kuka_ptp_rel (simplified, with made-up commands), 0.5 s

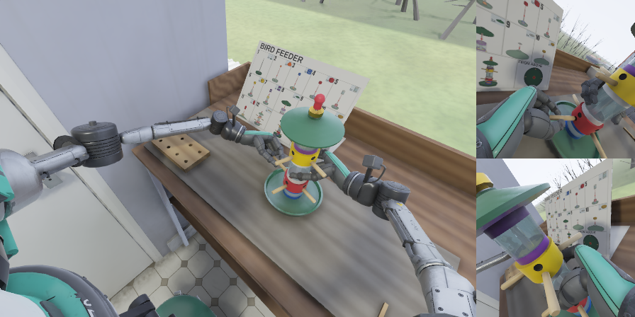R joints 94 21 -129 52 25 53 144, 582 -1 1075, -46 80 -39, 87 50 0, 42, tips 16 16 124, 23 72 125, 8 75 124, -10 44 56, -22 42 51. L joints 61 33 -69 55 139 -45 -8, 610 71 1014, -25 -88 -41, -97 25 5, 0, tips 18 -36 125, 19 -58 125, 7 -43 74, -10 -40 66, -21 -39 60. Torso joints 363. Base. Camera 200 -159 1538, 48 47 -74, 69 -73 -1

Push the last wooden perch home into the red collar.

R: PTP_REL {A1 -0.05, A2 -0.03, A3 0.00, A4 -0.11, A5 0.00, A6 0.07, A7 0.01}
R: GRIP(27.6)
L: PTP_REL {A1 0.00, A2 -0.42, A3 -0.03, A4 -0.07, A5 -0.18, A6 -0.06, A7 0.06}
L: GRIP(0.1)
